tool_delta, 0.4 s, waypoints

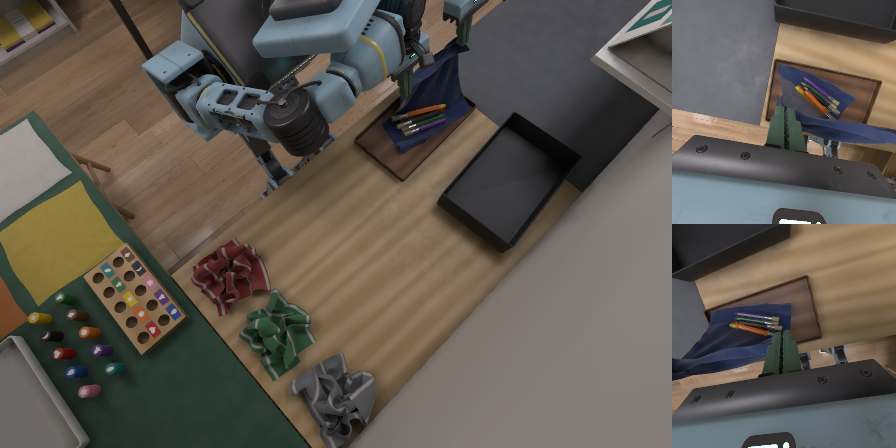R 165 776 607, 19 97 -18, -74 2 -67, 2. L 317 777 762, 18 97 -18, -72 0 -70, 3. Base. Camera 1004, 0 94 33, 100 0 0

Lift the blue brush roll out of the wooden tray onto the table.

R510499458500501500498 L510499458499501500501
